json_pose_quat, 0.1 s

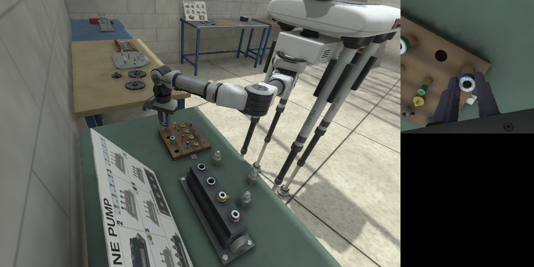R 762 -195 73, 0 1 -100, 57 -82 -1, 21. Base. Camera 1063 439 596, -49 -60 -64, -81 58 8
{"arm": {"position": [0.762, -0.195, 0.073], "rotation": [0.003, -0.955, -0.296, 0.001], "gripper": 0.021}, "base": [0.000, 0.000, 0.000]}

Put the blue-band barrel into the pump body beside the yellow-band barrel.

{"arm": {"position": [0.763, -0.184, 0.099], "gripper": 0.013}}
